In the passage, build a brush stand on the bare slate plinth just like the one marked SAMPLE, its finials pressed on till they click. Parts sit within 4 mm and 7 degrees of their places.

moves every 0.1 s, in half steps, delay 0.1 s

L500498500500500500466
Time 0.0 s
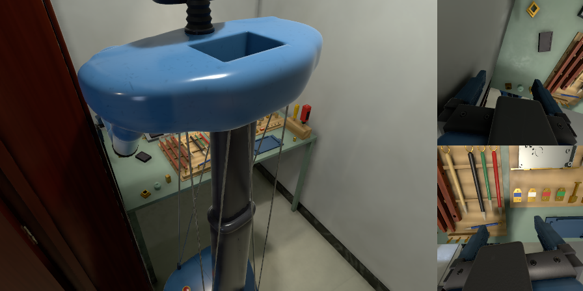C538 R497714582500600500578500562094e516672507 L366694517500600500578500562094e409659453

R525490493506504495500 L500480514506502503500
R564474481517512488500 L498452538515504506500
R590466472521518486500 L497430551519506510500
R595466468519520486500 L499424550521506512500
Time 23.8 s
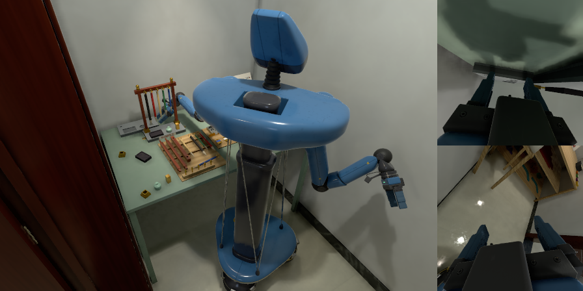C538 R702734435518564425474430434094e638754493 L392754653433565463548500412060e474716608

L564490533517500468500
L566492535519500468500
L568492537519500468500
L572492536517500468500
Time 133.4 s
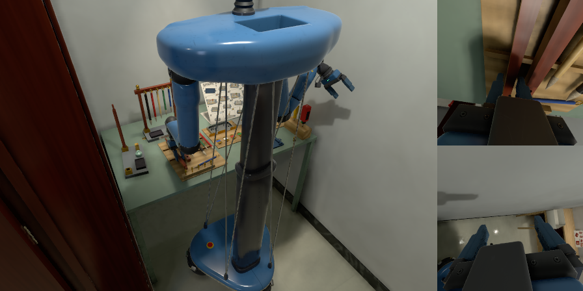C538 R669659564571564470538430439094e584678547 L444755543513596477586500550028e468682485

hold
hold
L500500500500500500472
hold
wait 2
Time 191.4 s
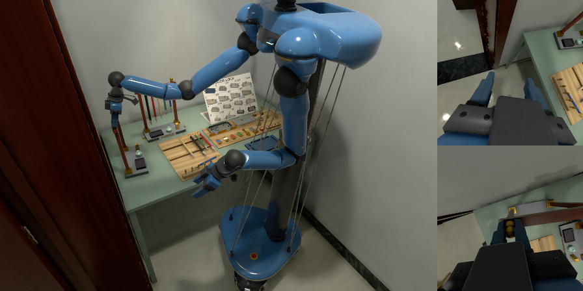C538 R373676516474596490464500593020e462641539 L477698431434574508500489599062e582679463

hold
R500520500
R500510500
R498500500
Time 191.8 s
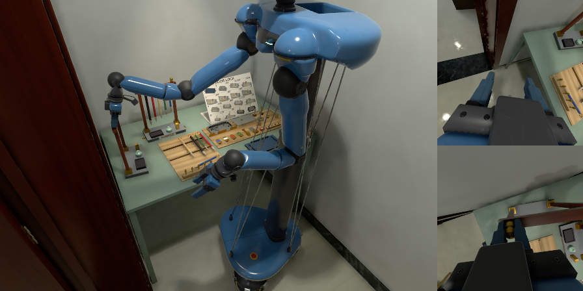C538 R373676516475596490464500593020e462641539 L477698431434574508500489599062e582679463

R498494500
R500488500
R502486500
R502488500
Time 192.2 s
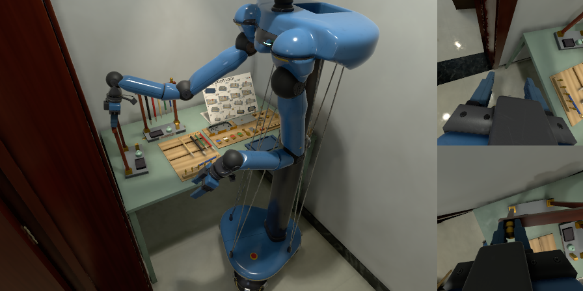C538 R372676516476597491464500593020e461640539 L476699431434575508500489599062e582679463

hold
hold
hold
R500502500
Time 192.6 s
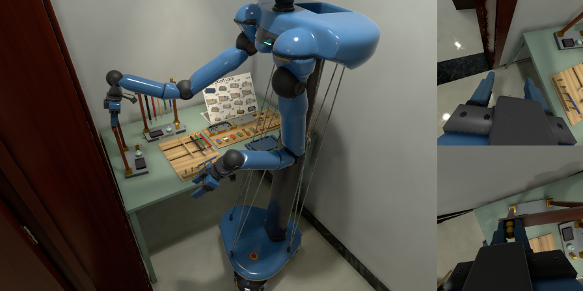C538 R373675516476597491464500593020e461640539 L476698431434575508500489599062e582679463

R502506500
R502506500
R502504500
R500502500
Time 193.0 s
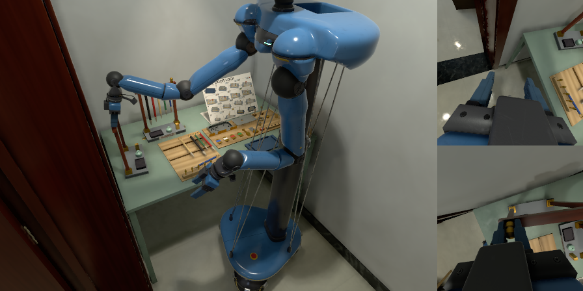C538 R373676516476597491464500593020e462641539 L476699431434575508500489599062e582679463

R500500500
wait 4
R502498500
hold
R502498500
hold
hold
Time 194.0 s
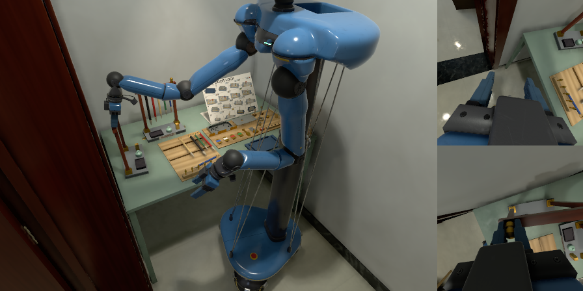C538 R373676516476597491464500593020e462641539 L476699431434575508500489599062e582679463

R502498502501500494500
R504498502505500487500
R506498501506500485500
R506498501506500485500
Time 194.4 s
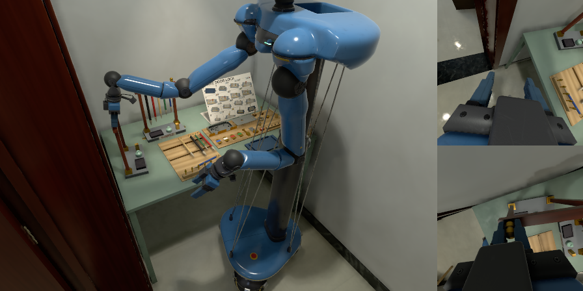C538 R374676517483598493464500593020e459636538 L476698431434575508500489599062e582679463

R504496502505500487500
R504494502505500487500
R504492502
R502492502
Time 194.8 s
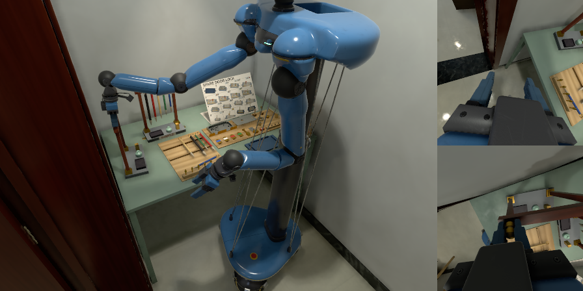C538 R374675517492600497464500593020e456630537 L476699431434575508500489599062e582679463

R502492500
R500490500
hold
hold
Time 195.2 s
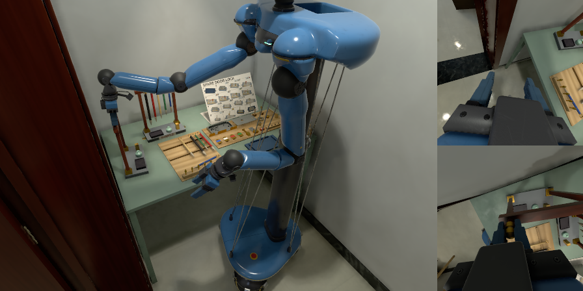C538 R374674517492600497464500593020e456629537 L476699431434575508500489599062e582679463

hold
R500502500503500492500
R500502502504500485500
R500500500503500492500
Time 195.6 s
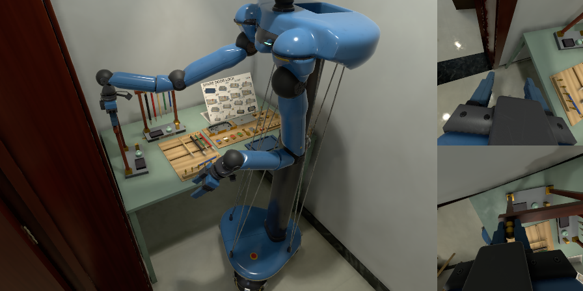C538 R374674517498600498464501593019e453623537 L476698431434575508500489599062e582679463

R500502500502500498500
R500502500
hold
hold
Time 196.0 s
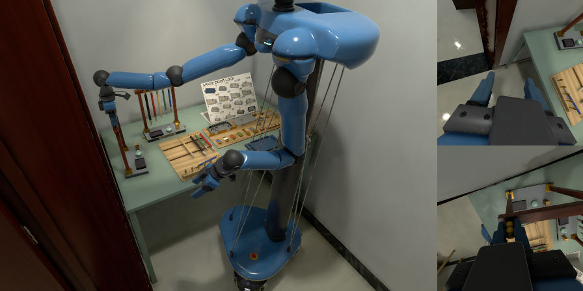C538 R374675517499600499464500593020e452621536 L476699431434575508500489599062e582679463

R500500500
R500504500
R500506500
R500506500
R500506500
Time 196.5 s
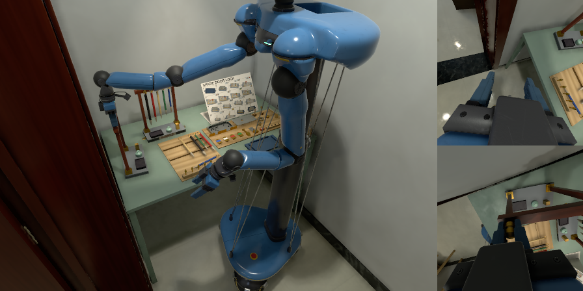C538 R374676517499600499464500593019e452621536 L476699431434575508500489599062e582679463

R500506500
hold
hold
hold
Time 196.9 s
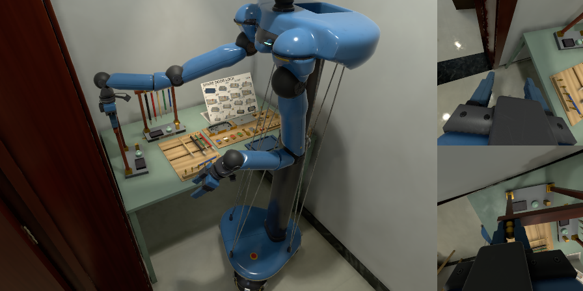C538 R374677517498600499464500593020e452621536 L476699431434575508500489599062e582679463

R502502500
R502504500
R500504500
R500502500
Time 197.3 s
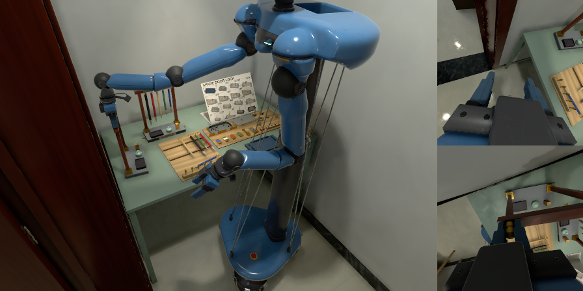C538 R374678517499600499464500593019e453621536 L476699431434575508500489599062e582679463

hold
hold
R500502500500500500514
hold
hold
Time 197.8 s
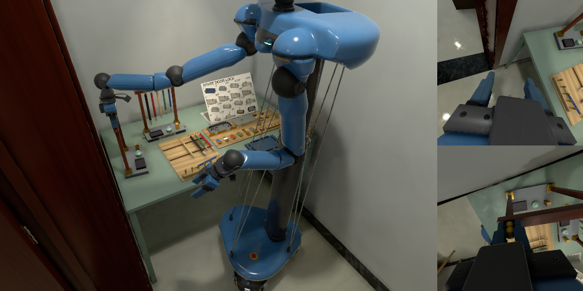C538 R374678517498600499464500593019e452621536 L476699431434575508500489599062e582679463

hold
hold
hold
R502494500
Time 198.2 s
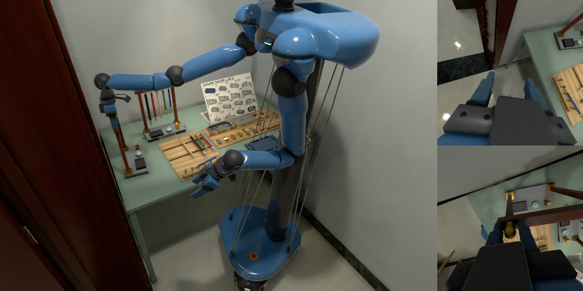C538 R374678517499600499464500593033e452621536 L476699431434575508500489599062e582679463

R502488500
R502488500
R500494500
hold
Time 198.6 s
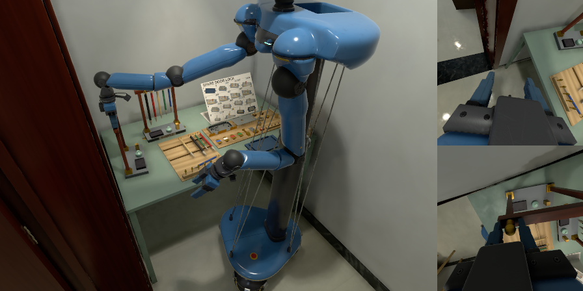C538 R374676517498600499464500593033e453622536 L476699431434575508500489599062e582679463

hold
R500498502
R500496502
hold
R500498500
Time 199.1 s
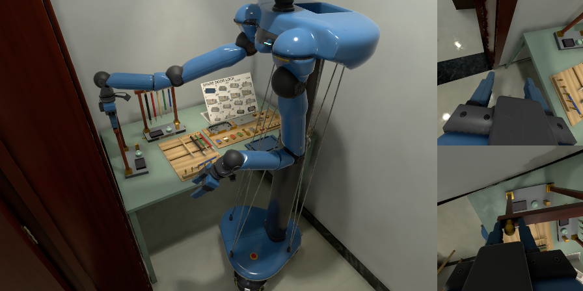C538 R374676517498600499464500593033e452621536 L476699431434575508500489599062e582679463

hold
hold
R500500500500500500467
hold
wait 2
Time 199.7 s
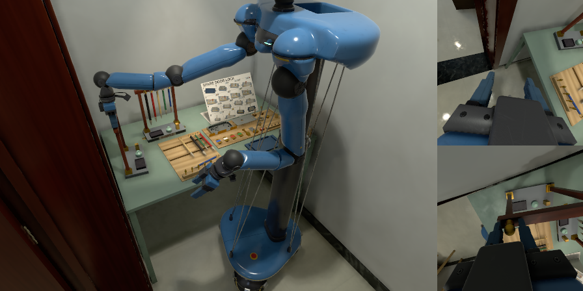C538 R374676517499600499464500593033e452621536 L476699431434575508500489599062e582679463

hold
hold
hold
R500502500
R500508500
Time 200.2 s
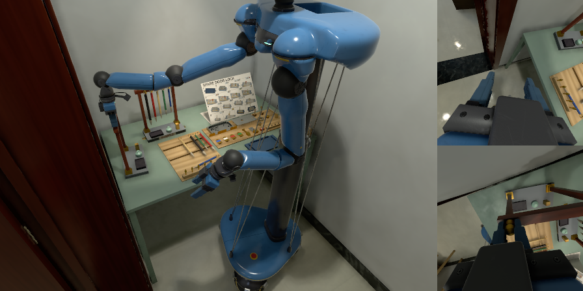C538 R374676517498600499464500593020e452621536 L476699431434575508500489599062e582679463

R502516500
R502526500
R500534502
R500536502
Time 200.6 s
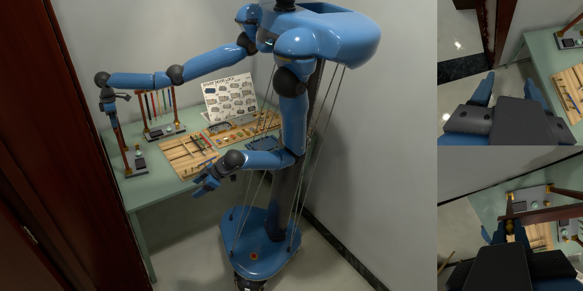C538 R374676517497600499464500593020e452620536 L477698431434574508500489599062e582678463

hold
R500536502
hold
hold
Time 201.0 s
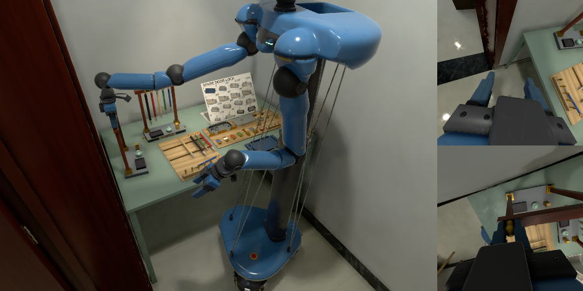C538 R374677517497600499464500593020e452620536 L477698431434574508500489599062e582679463

R502518502
R502510502
R500500502
R500494502
